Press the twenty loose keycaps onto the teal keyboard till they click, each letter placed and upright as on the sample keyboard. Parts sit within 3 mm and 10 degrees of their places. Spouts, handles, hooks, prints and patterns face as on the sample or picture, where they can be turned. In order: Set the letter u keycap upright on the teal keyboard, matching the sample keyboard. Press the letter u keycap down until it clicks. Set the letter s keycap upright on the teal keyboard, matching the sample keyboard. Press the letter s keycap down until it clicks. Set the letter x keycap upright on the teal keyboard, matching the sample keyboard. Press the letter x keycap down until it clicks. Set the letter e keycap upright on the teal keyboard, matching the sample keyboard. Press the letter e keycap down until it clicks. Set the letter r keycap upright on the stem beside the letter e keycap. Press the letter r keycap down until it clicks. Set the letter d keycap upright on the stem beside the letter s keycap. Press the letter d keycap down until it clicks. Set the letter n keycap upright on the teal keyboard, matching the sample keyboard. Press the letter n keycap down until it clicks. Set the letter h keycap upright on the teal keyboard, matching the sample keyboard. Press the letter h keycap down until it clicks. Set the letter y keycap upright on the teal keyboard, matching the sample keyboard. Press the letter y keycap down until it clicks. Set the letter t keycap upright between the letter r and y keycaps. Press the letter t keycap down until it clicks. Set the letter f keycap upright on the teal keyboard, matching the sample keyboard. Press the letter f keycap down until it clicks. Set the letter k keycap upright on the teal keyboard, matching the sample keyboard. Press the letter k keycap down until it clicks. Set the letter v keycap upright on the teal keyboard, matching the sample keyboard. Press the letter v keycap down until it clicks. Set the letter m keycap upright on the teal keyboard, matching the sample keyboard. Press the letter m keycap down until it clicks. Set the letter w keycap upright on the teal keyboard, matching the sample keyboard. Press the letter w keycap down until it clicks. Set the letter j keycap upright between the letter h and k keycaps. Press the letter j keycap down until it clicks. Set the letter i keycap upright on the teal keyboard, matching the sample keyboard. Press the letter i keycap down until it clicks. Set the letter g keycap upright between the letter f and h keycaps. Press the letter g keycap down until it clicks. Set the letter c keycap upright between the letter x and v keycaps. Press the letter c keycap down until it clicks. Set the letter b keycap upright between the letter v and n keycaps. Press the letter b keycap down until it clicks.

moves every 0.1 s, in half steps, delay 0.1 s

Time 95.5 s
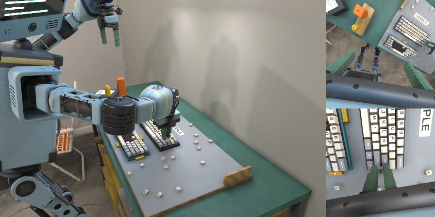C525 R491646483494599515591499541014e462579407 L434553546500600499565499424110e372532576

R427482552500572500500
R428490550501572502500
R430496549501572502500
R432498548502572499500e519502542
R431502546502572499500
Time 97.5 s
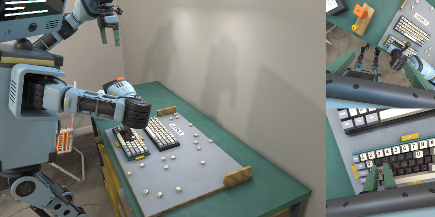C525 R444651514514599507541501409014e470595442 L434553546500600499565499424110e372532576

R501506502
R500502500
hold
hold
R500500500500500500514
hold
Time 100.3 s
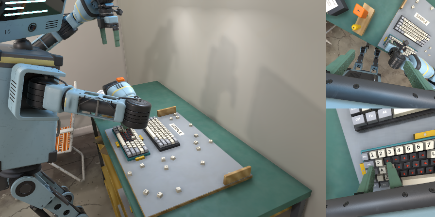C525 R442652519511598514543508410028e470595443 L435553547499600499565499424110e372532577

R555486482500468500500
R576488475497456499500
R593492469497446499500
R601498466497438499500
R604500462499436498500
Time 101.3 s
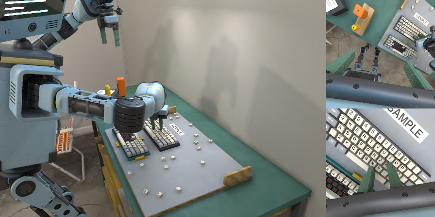C525 R491649501498599517599504486028e468584421 L434553546500600499565499424110e372532577

R603500460501434497500
R606502459501434497500
R601508461500438496500
R590516466500444496500
R573526472501454497500
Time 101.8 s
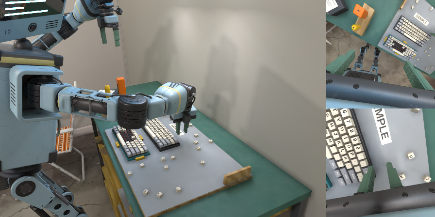C525 R516649491492599515592501539028e470585427 L434553546500600499565499424110e372532576

R550534480501468497500
R530534489501482497500
R514528496
R502518499
hold
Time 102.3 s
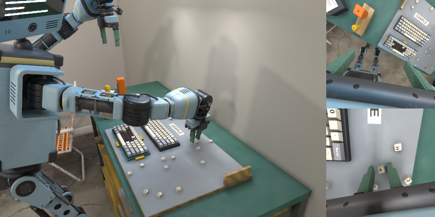C525 R529657486490599514579499561028e471589437 L434553546500600499565499424110e372532576

hold
hold
R500500500500500500482
hold
hold
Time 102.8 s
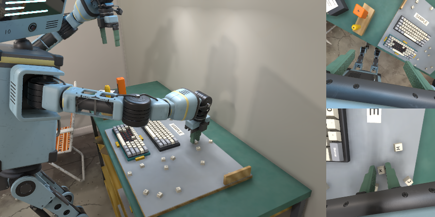C525 R528658486490599514579499561016e471589437 L434553546500600499565499424110e372532576

hold
R493498503500504500500
R479490507500512500496
R457480513498526501504
R433468517498540501500e491476441
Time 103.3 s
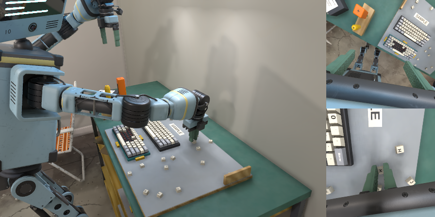C525 R525656487491599514583499556014e471589434 L434553546500600499565499424110e372532576

R416460522500550500500
R404456526500556500500
R398460526498562501500
R397464529500564500500
R394474528501564502500
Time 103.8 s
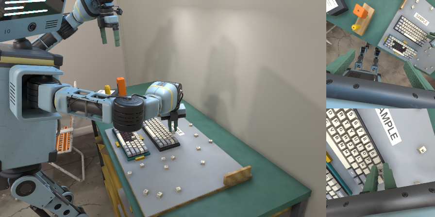C525 R501645494500599516600499508014e467583419 L434553546500600499565499424110e372532576

R392486529501566502500
R394494528500566500500e503498507
R392498529500566500500e509502520
R393500526501566502500e510514533
R393506526501564502500e512526547
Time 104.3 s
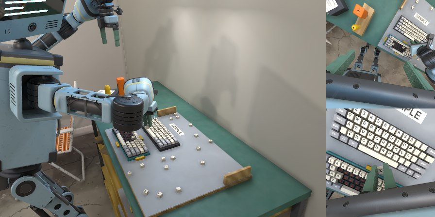C525 R471642503509599514586500449014e467582418 L434553546500600499565499424110e372532576

R393510526500564500500
R401522523500562500500
R413528521503554501500
R434526514503540501500
R456520509500528500500
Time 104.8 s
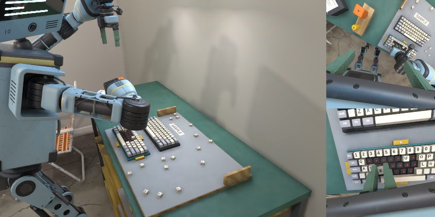C525 R445647509514599508548500412014e470591434 L434553546500600499565499424110e372532576

R478512505500514500500
hold
hold
hold
R501506502500502500500
R501512502500504500500
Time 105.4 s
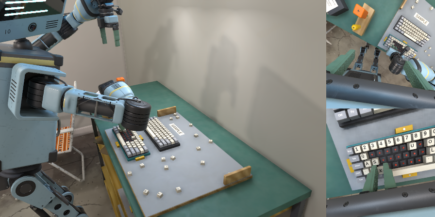C525 R441649510514599507540500408014e470595440 L434553546500600499565499424110e372532576

R501514502
R500512500
R500508500
hold
hold
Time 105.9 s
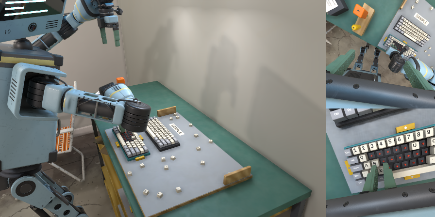C525 R441652510515599506538500408014e469597440 L434553546500600499565499424110e372532576

hold
hold
R499500498500500500514
hold
hold
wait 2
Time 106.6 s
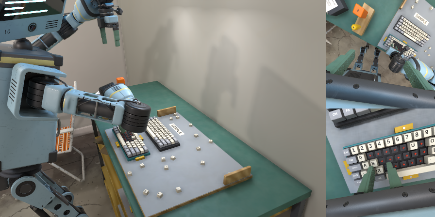C525 R441652510515599506538500408028e469597440 L434553546500600499565500424110e372532576

hold
hold
hold
hold
R500496504503500501500
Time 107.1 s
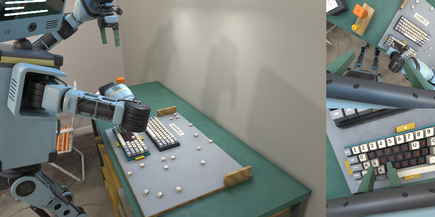C525 R441652510515599506538500408028e469597440 L434553546500600499565499424110e372532576

R497492512505500502500
R492494521509498505500
R489498529511498506500
R492510521509498505500
R498522505e499504498
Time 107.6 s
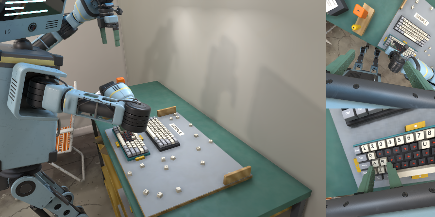C525 R439652515511598514539509408028e469598441 L434553546500600499565499424110e372532576

R501530497
R502540495500500500500
R502540495
hold
hold
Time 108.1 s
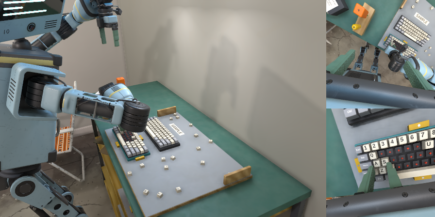C525 R439652515512598514540508409027e469597441 L434553546500600499565499424110e372532577

hold
R502518499
R503500501
R515492509501504502500
R534486518502508499500
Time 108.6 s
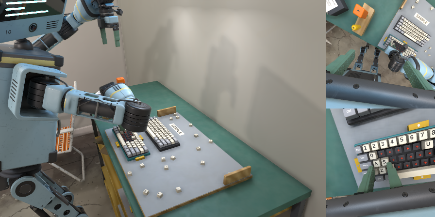C525 R440651516511599513538508408028e470597442 L435553546500600499565499424110e372533577

R557486529502514499500
R579488539499520498500
R599492550497524499500e504482529
R612498555496526500500e503484540
R618498559496528500500e501490550
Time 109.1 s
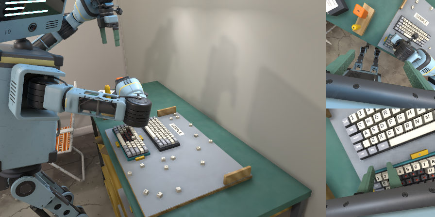C525 R464649527514599509520506402028e471593448 L434553546500600499565499424110e372532576

R616502558496528500500e498494560
R611500557497528499500e497492567
R609502556497526499500e492492574
R602510551497524499500
R589520548497522499500
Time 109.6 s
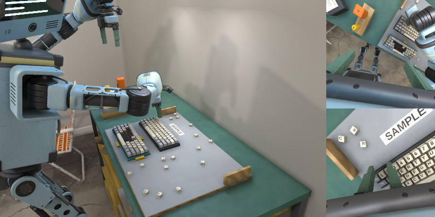C525 R492650540514599502497502400028e470592462 L434553546500600499565500424110e372532576

R567532536497516499500
R544534524499510498500
R523530512
R508522503501502497500
R500512500
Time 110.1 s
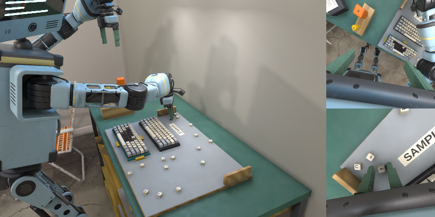C525 R505658547515599499486501401028e465594479 L434553546500600499565499424110e372532576

R498506501
hold
hold
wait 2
R500500500500500500482
hold
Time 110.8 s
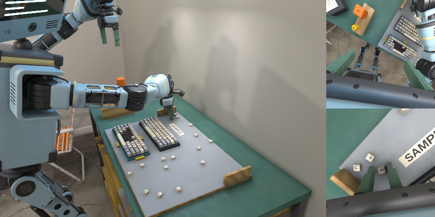C525 R505658547515599499486501401028e465594479 L434553546500600499565499424110e372532576

hold
hold
R500498500
R500490500500500500496
R494480496500494500504
R484468490500480500500
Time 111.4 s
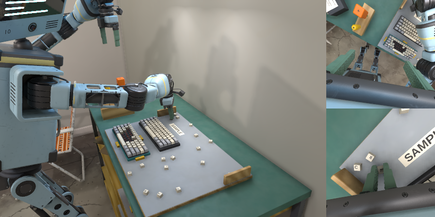C525 R505657547515599499486501401014e465594479 L434553546500600499565499424110e372532576

R469462479498462501500
R448462468498442501500e525482429
R430470457500422500500e525484414
R413480449498406501500e520490408
R402490443499396503500e512494409
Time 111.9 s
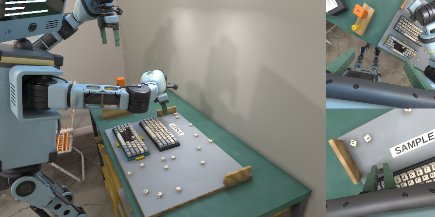C525 R494648541516599506529501404014e470590463 L434553546500600499565499424110e372532577

R397500441499390503500e505498414
R398500438498390501500e501496423
R394504436498390501500e498496433
R400504439499394503500e496496443
R409510444499404503500e495498454
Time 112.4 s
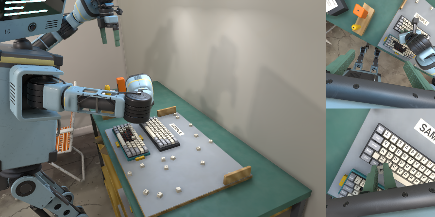C525 R466646525504599516597500474014e471589440 L434553546500600499565499424110e372532577

R424516453498422501500
R445518465498444501500
R469512479499466503500
R487506491499484503500
R497502497500496500500
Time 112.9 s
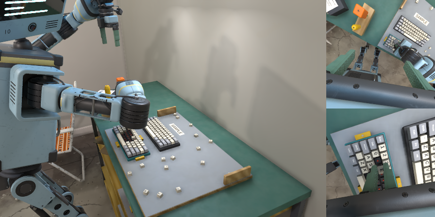C525 R448649514493599515593501537014e470589432 L434553546500600499565499424110e372532577

hold
hold
R501508502
R499514503
R499516503
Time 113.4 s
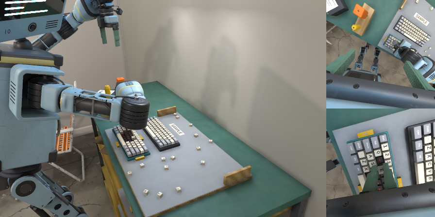C525 R448650514493599515592501539014e470590432 L434553546500600499565499424110e372532576

R501512502
R500506500
hold
hold
R500500500500500500514
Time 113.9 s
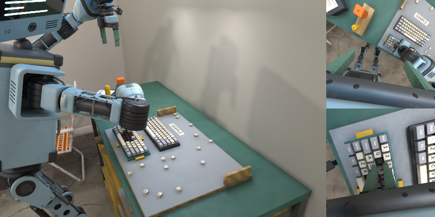C525 R448652514493599515592501539014e470590432 L434553546500600499565499424110e372532576

hold
hold
hold
hold
hold
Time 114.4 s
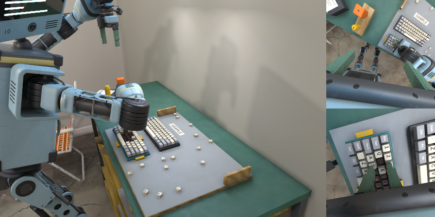C525 R447652514493599515592501538027e470590432 L434553546500600499565499424110e372532576

hold
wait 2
R505496502
R511492506502500495500
R523492512505502491500
R529496516506502489500
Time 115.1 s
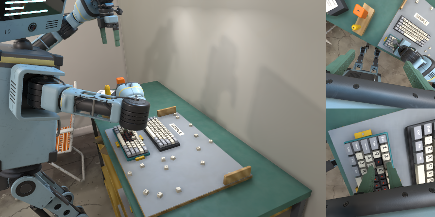C525 R449651515496599516592498538028e470590432 L434553546500600499565499424110e372532576

R520510511
R508524503
R501528497
R502538495
R502538495
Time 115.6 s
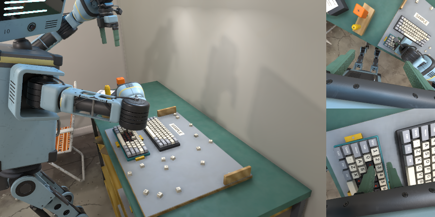C525 R453652517500598519592493538027e470591433 L434553546500600499565499424110e372532576

hold
hold
hold
R501516497
R503498497
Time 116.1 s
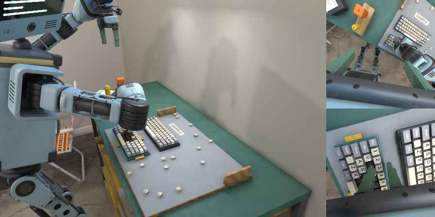C525 R453652517499598518592494538027e470591433 L434553546500600499565499424110e372532577

R516490491501502497500
R534486483
R557486470500504500500e496476462
R580488458498506501500e493470450
R599494447499506503500
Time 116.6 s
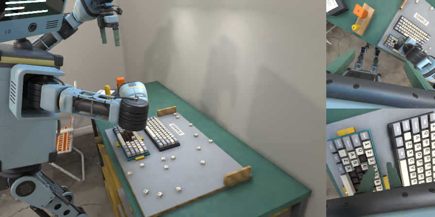C525 R460650513500598518593494536028e469588428 L434553546500600499565499424110e372532576

R612498441499508503500
R616502437499508503500
R615500439499508503500
R615500439499508503500
R617502439499508503500
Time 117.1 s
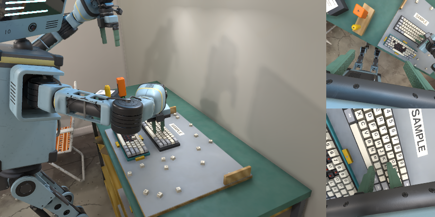C525 R493649495498599517596497528028e466584415 L434553546500600499565499424110e372532576

R618502440499508503500
R612504443499508503500e508496518
R603512447499508503500
R590520455500506500500
R565530469500504500500
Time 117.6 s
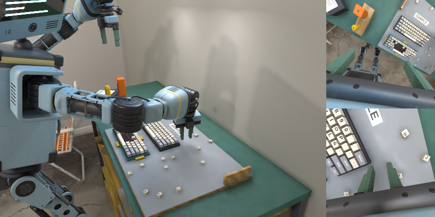C525 R520650480497599517598499522028e467584419 L434553546500600499565499424110e372532577

R541536479
R520532491497502499500
R506522499
R500512500
hold
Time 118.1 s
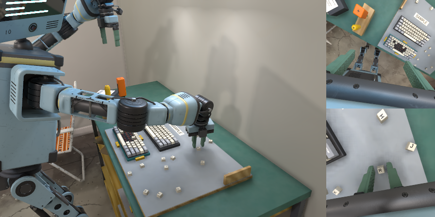C525 R531657474497599516598500519028e469587425 L434553546500600499565499424110e372532576

hold
hold
R500500500500500500482
hold
hold
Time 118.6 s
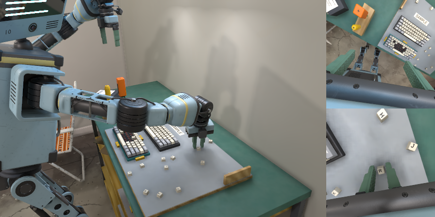C525 R531658474497599516598499519016e469588425 L434553546500600499565499424110e372532576

hold
R491498504500504500500
R476490511500512500496
R456478520500522500504
R432466528500534500500
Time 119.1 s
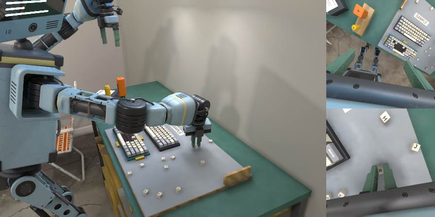C525 R527656476499599516599499513014e468587423 L434553546500600499565499424110e372532576

R412460538500544500500
R397456544498552501500e487474462
R390458547499556503500
R385464547501558502500
R383474548501560502500
